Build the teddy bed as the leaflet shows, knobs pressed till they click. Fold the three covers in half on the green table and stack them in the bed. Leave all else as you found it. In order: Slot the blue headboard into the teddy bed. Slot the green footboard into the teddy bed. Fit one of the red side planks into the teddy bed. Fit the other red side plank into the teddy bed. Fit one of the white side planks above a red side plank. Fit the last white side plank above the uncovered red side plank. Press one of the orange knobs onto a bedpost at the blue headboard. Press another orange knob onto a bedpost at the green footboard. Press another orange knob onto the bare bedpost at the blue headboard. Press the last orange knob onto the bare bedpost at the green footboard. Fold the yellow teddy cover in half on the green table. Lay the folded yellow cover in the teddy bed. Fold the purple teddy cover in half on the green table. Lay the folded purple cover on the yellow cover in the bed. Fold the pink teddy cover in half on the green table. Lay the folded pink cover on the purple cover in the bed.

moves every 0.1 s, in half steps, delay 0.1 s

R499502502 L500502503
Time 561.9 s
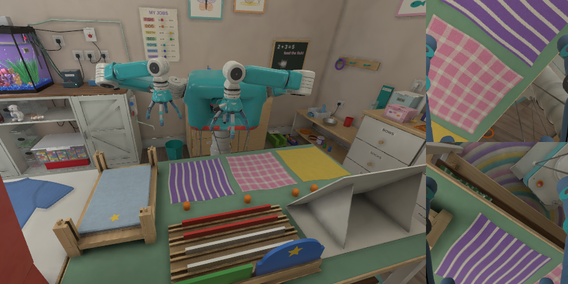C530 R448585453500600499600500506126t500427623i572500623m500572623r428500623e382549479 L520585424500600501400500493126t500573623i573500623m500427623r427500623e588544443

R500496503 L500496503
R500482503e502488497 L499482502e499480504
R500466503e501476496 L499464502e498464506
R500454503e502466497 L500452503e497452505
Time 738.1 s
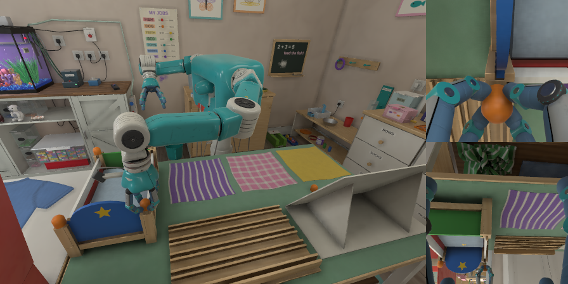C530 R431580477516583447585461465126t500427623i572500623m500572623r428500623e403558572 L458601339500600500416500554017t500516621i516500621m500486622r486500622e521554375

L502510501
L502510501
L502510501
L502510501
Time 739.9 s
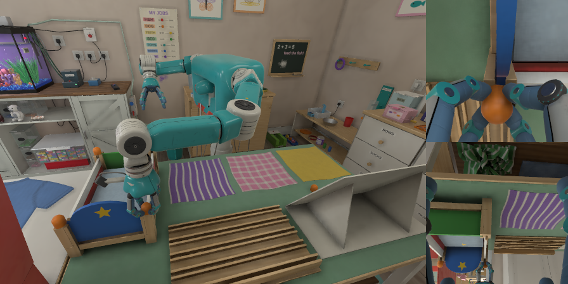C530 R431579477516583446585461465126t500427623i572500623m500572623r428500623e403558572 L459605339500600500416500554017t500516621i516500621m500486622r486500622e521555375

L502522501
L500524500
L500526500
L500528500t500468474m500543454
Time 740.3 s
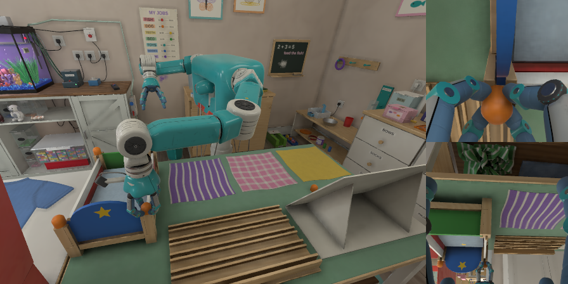C530 R431579477516583446585461465126t500427623i572500623m500572623r428500623e403558572 L459605339499600500416500554017t500516621i516500621m500486622r486500621e521555375

hold
L500530500
L500532500
L500534500
L500536500
L500538500
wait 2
L500534500
L500530500
L500526500
L500522500
L502518501
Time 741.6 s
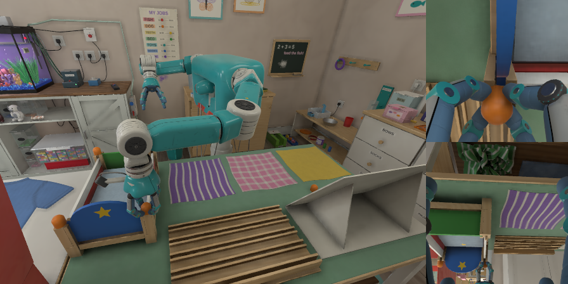C530 R431579477516583446585461465126t500427623i572500623m500572623r428500623e403558572 L459605339499600500416499554017t500516621i516500621m500486621r486500621e521555375

L502512501
L500508500
L500506500
hold
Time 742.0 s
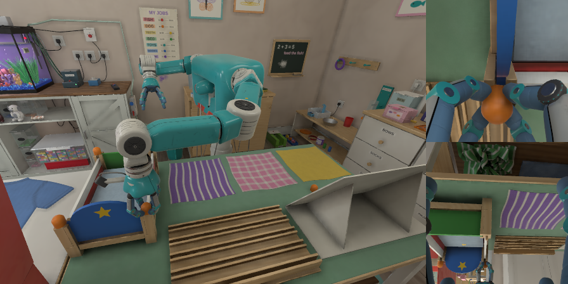C530 R431580477516583446585461465126t500427623i572500623m500572623r428500623e403558572 L459605339500600500416500554017t500516621i516500621m500486621r486500621e521555375

L500506503
hold
hold
L502502501
L502500501
L500498503
L500494503
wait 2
L502500501
hold
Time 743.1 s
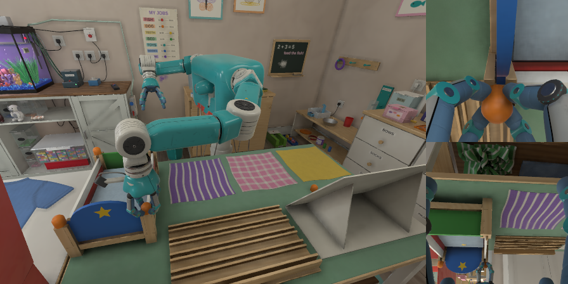C530 R431580477516583447585461465126t500427623i572500623m500572623r428500623e403558572 L459605339500600500416500554017t500516621i516500621m500486621r486500621e521555375

L502500501500500500500
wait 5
Lt500475483i465500473m500535471r535500471
Lt500492496i488500494m500513494r513500494
Lt500501500i501500500m500499500r499500500
Lt500502500i502500500m500498500r498500500
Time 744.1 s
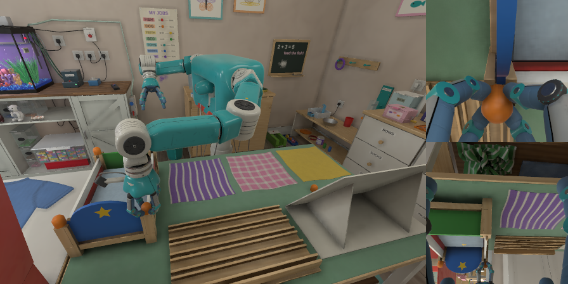C530 R431580477516583447585461465126t500427623i572500623m500572623r428500623e403558572 L459605339500600500416500554018t500517621i516500622m500486622r485500622e521555375

Lt500503499i502500499m500498499r498500499
Lt500504500i503500500m500496500r496500500
Lt500510500i509500500m500488500r488500500
Lt500508502i509500501m500488501r489500501
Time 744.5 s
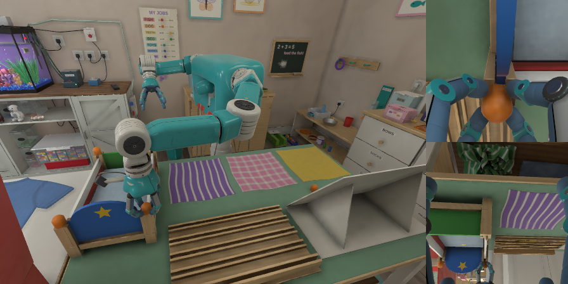C530 R431580477516583447585461465126t500427623i572500623m500572623r428500623e403558572 L459605339500600500416500554027t500521621i520500622m500481622r481500622e521555375

Li507500501m500492501
hold
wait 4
L500502500
hold
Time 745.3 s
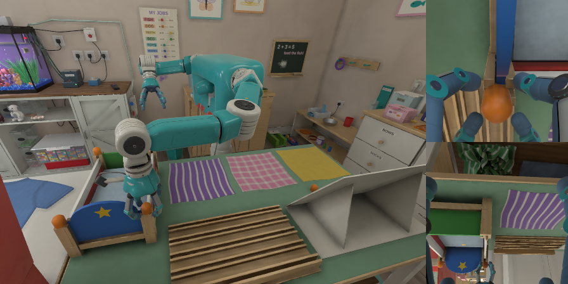C530 R431580477516583447585461465126t500427623i572500623m500572623r428500623e403558572 L459605339500600500416500554043t500528623i528500623m500472623r472500623e521555375

hold
L502498501
L502486501
L502470501
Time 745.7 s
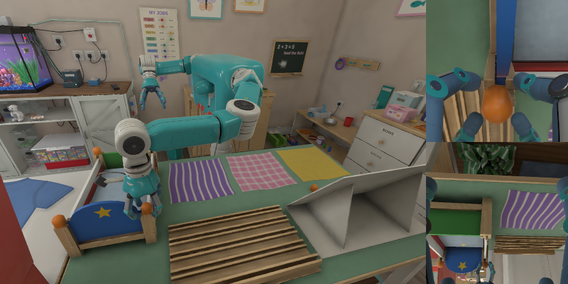C530 R431580477516583447585461465126t500427623i572500623m500572623r428500623e403558572 L459604339500600500416500554043t500528623i528500623m500472623r472500623e521555375

L503458502
L506454502
L509464504
L517478507
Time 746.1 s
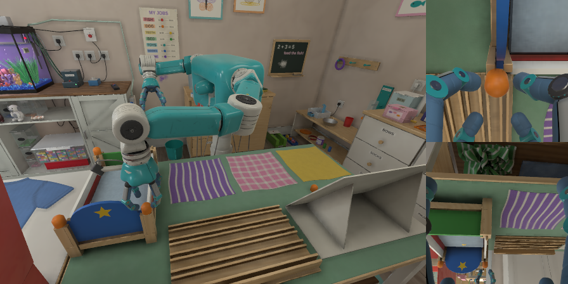C530 R431580477516583447585461465126t500427623i572500623m500572623r428500623e403558572 L459595339500600500416500554043t500528623i528500623m500472623r472500623e521551375

L533486516
L549492525
L558494529
L558498529
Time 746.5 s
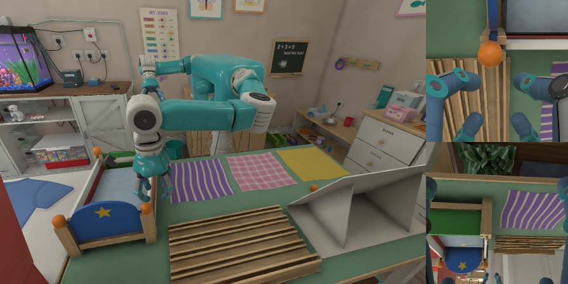C530 R431580477516583447585461465126t500427623i572500623m500572623r428500623e403558572 L467592343500600500416500554043t500528623i528500623m500472623r472500623e530549373

L549500525
L536500518
L520502509
hold
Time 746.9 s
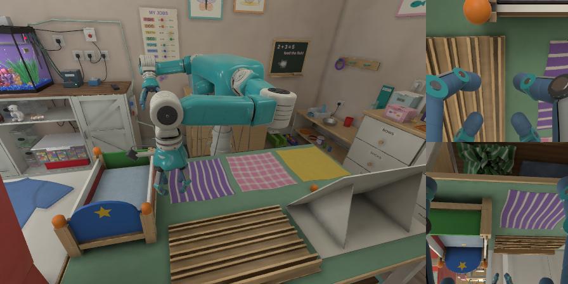C530 R431580477516583447585461465126t500427623i572500623m500572623r428500623e403558572 L476592348500600500416500554043t500528623i528500623m500472623r472500623e543545373

hold
hold
B499500500
B490500500
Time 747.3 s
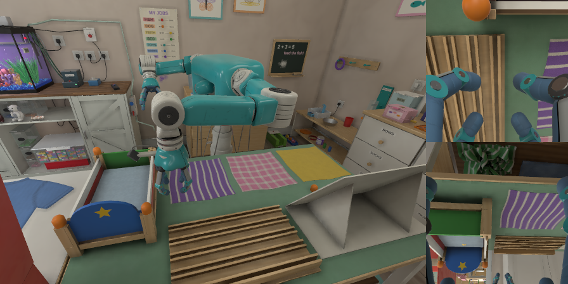C530 R431580477516583447585461465126t500427623i572500623m500572623r428500623e403558572 L476592348500600500416500554043t500528623i528500623m500472623r472500623e544545373

L502500501 B476500500
B462500499
B454500499
B453500498
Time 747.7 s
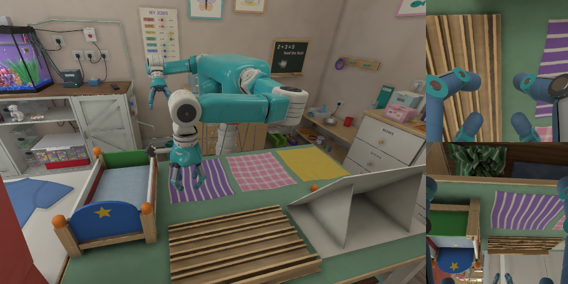C530 R442580482516583447585461465126t500427623i572500623m500572623r428500623e412558576 L488592353500600500416500554043t500528623i528500623m500472623r472500623e553545377

B461500498
B473500498
hold
hold
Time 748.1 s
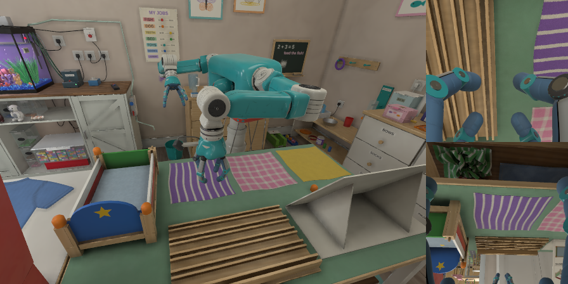C530 R456579488516583446585461465126t500427623i572500623m500572623r428500623e427558583 L501591359500600500416500554043t500528623i528500623m500472623r472500623e568545384

hold
hold
hold
hold
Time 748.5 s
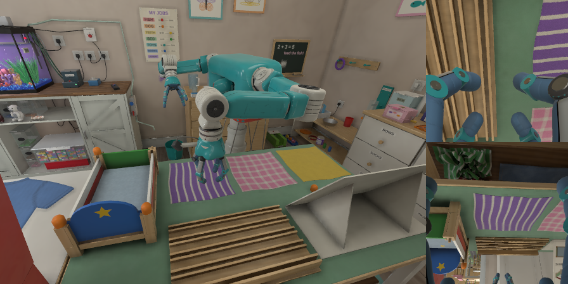C530 R456579489516583446585461464126t500427623i572500623m500572623r428500623e428558584 L501591359500600500416500554043t500528623i528500623m500472623r472500623e568545384

hold
hold
hold
L514502505
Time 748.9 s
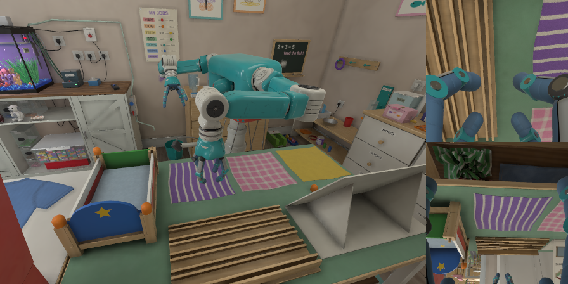C530 R455580488516583446585461464126t500427623i572500623m500572623r428500623e428558584 L500592359500600500416500554043t500528623i528500623m500472623r472500623e568545384

L527504510
L547506513500498500500
L561508518500496500500
L573512522500496500500
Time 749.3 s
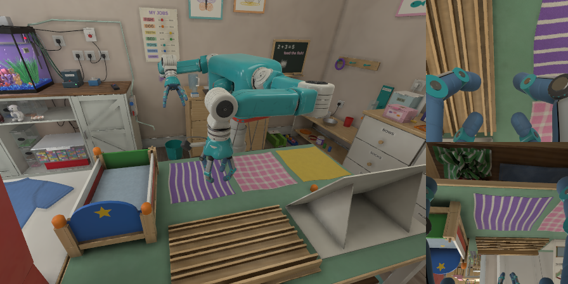C530 R455580488516583446585461464126t500427623i572500623m500572623r428500623e427558584 L507592361500600500416500553043t500528623i528500623m500472623r472500623e574542385

L579514524500496500500
L582516526500496500500
L584516527502496501500
L582518526502496501500
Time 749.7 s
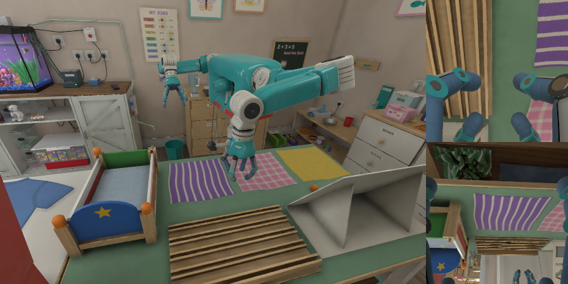C530 R455580488516583446585461464126t500427623i572500623m500572623r428500623e427558584 L524595366500600500414500551043t500528623i528500623m500472623r472500623e588527392

L580518525500496500500
L582520526
L582522526500498500500
L582522526e519458543
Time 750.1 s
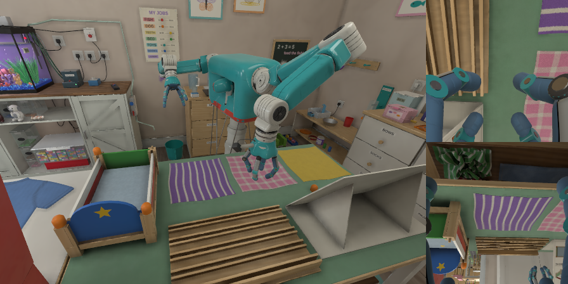C530 R455580488516583446585461464126t500427623i572500623m500572623r428500623e427558584 L542599372500600500413500549043t500528623i528500623m500472623r472500623e593508403

L579522527500498500500e521466539
L584522530
L589524533500502500500
L589526533
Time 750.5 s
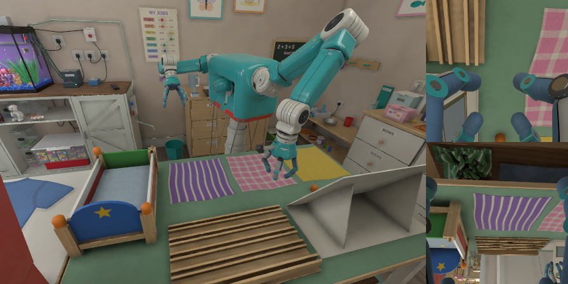C530 R455580488516583446585461464126t500427623i572500623m500572623r428500623e427558584 L560604378500600500412500548043t500528623i528500623m500472623r472500623e597500412

L591526535
L591528535501502498500
L589530533501504498500
L586532531
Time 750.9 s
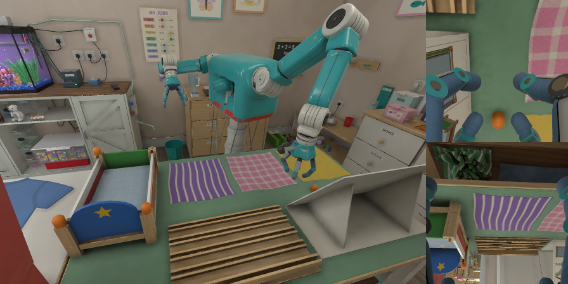C530 R455580488516583446585461464126t500427623i572500623m500572623r428500623e427558584 L580609386500600500413500550043t500528623i528500623m500472623r472500623e601496419

L580536529500502500500
L570538525
L564542521500502500500
L553546515
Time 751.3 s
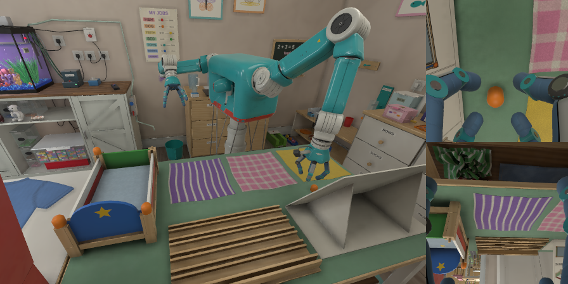C530 R455580488516583446585461464126t500427623i572500623m500572623r428500623e427558584 L597617392499600500414499551043t500528623i528500623m500472623r472500623e605498421

L540548509
L528556505500502497500
L519560501
L513552499500500500500
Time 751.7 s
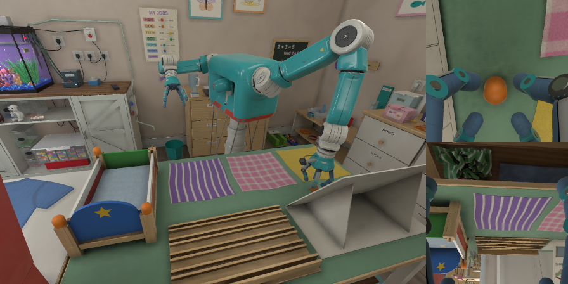C530 R455580488516583446585461464126t500427623i572500623m500572623r428500623e427558584 L605628394500600500415500552043t500528623i528500623m500472623r472500623e607504415

L507536497
L504520501
L502508501
hold
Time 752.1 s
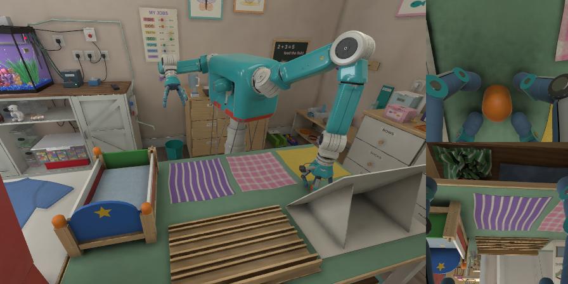C530 R455580488516583446585461464126t500427623i572500623m500572623r428500623e427558584 L606634393500600500415500552043t500528623i528500623m500472623r472500623e606511409

hold
Lt500496500i497500500m500504500r504500500
Lt500495500i496500500m500505500
L500504500t500495500m500505500r504500500
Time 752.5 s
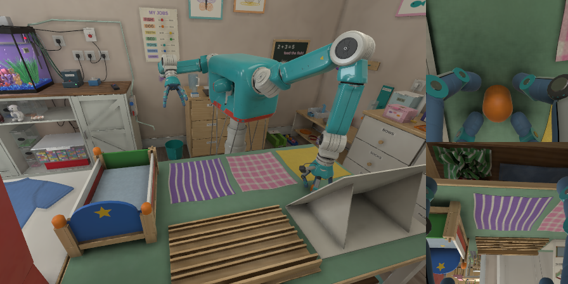C530 R455580488516583446585461464126t500427623i572500623m500572623r428500623e427558584 L606634393500600500415500552040t500527623i527500623m500473623r473500623e606511409

Lt500495500i496500500m500505500r504500500
Lt500495500i496500500m500505500r504500500
L502502501t500495500i496500500m500505500r504500500
Lt500495500i496500500m500505500r504500500
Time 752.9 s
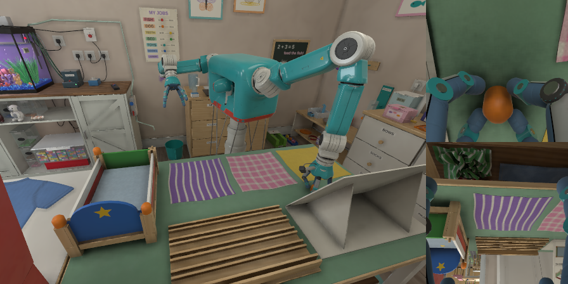C530 R455580488516583446585461464126t500427623i572500623m500572623r428500623e427558584 L606634393500600500415500552028t500520623i523500623m500479623r477500623e606511409

Lt500495500i496500500m500505500r504500500
Lt500495500i496500500m500505500r505500500
Lt500500499i496500500m500500499r505500500
Lt500501499i496500500m500500499r501500500
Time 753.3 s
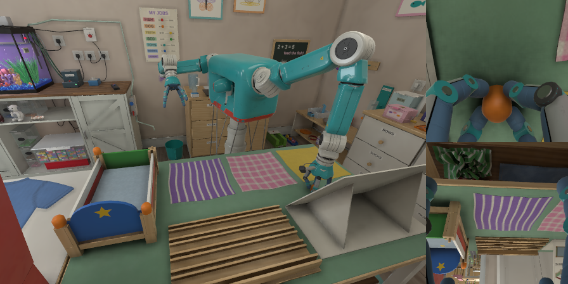C530 R455580488516583446585461464126t500427623i572500623m500572623r428500623e427558584 L606634393500600500415500552022t500517624i518500623m500482624r481500623e606511409

Li498500500
Lt500483492i480500489m500524488r521500488
Lt500470481i464500471m500539470r538500470
Lt500471480i464500470m500539469r538500469
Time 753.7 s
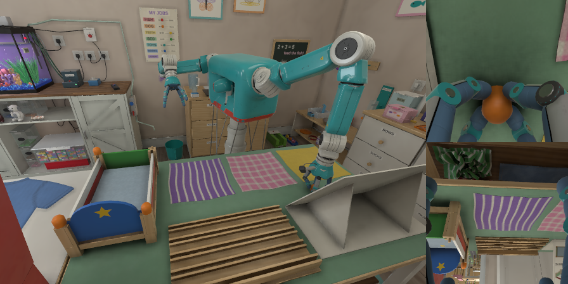C530 R455580488516583446585461464126t500427623i572500623m500572623r428500623e427558584 L606634393500600500415500552019t500515622i516500622m500483623r483500623e606511409

Lt500473481r536500471
Li466500472
hold
hold
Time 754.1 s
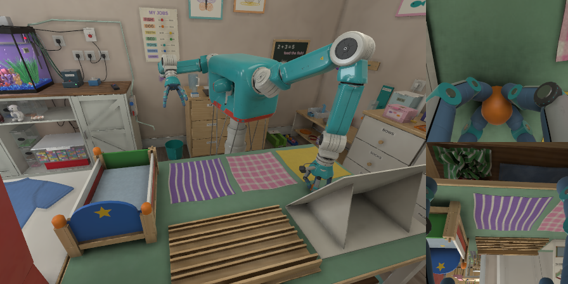C530 R455580488516583446585461464126t500427623i572500623m500572623r428500623e427558584 L606634393500600500415500552017t500515622i515500622m500484622r484500622e606511409

L500488500
L498470499
L497456500
L490448500
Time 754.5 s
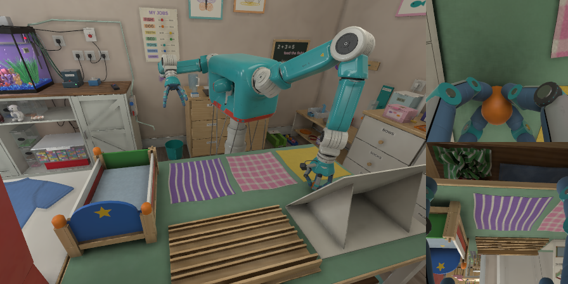C530 R455580488516583446585461464126t500427623i572500623m500572623r428500623e427558584 L606628393500600500415500552017t500515622i515500622m500484622r484500622e607506414

L478450497
L465458495
L448464490
L435468488
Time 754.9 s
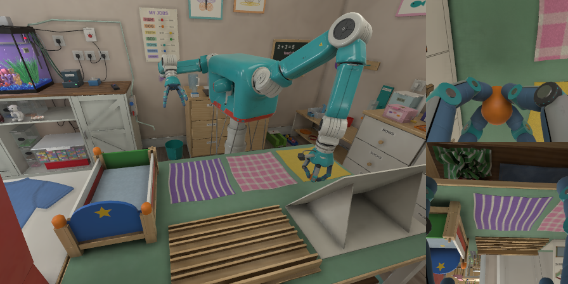C530 R455580488516583446585461464126t500427623i572500623m500572623r428500623e427558584 L600619392500600500415500552017t500515622i515500622m500484622r484500622e607500419

L420472488e477484501
L410474488
L403478488
L396480488
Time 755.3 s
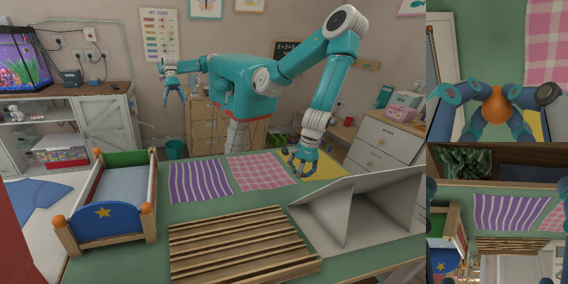C530 R455580488516583446585461464126t500427623i572500623m500572623r428500623e427558584 L582613389500600500415500552017t500515622i515500622m500484622r484500622e601496419

L394480487
L398482489
L402482490
L406482490
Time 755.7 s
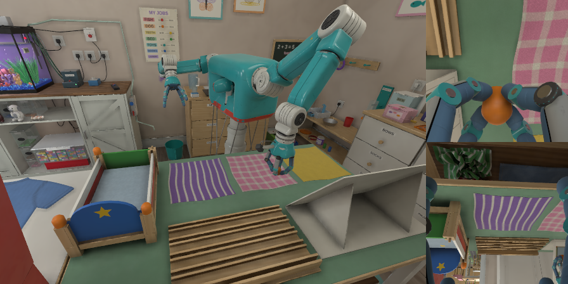C530 R455580488516583446585461464126t500427623i572500623m500572623r428500623e427558584 L559608387500600500415500552017t500515622i515500622m500484622r484500622e595498413

L412480497
L416480502
L418480506t500473480i466500473
L418480508502502501500
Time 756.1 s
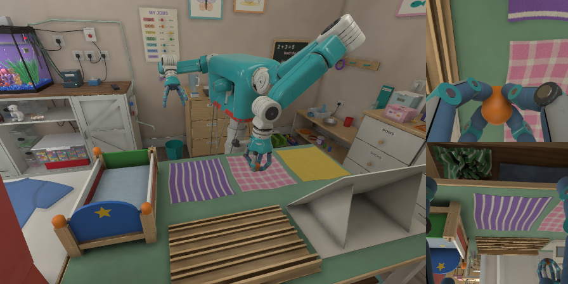C530 R455580488516583446585461464126t500427623i572500623m500572623r428500623e427558584 L539603386500600500415500552017t500515622i515500622m500484622r484500622e593504406

L415480513
L416480519
L416480522
L415482523500502500500e457632443
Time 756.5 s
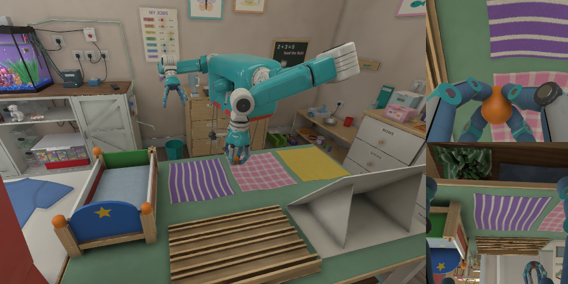C530 R455580488516583446585461464126t500427623i572500623m500572623r428500623e427558584 L521599389500600500415500553017t500514622i515500622m500484622r484500622e590519395

L416484526e426616455
L416484529498502499500
L418486530
L418488530
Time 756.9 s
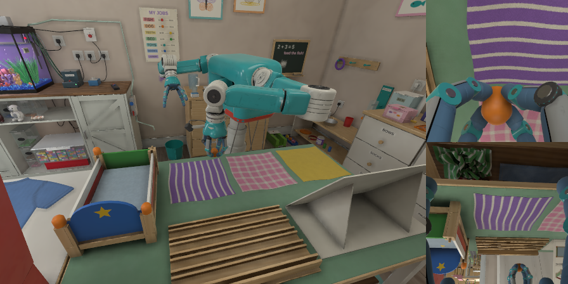C530 R455580488516583446585461464126t500427623i572500623m500572623r428500623e427558584 L502595395500600500415500553017t500514622i515500622m500484622r484500622e576545385

L416492532
L418494533500502500500e406518505
L418496530e410502510
L418498530e415490513
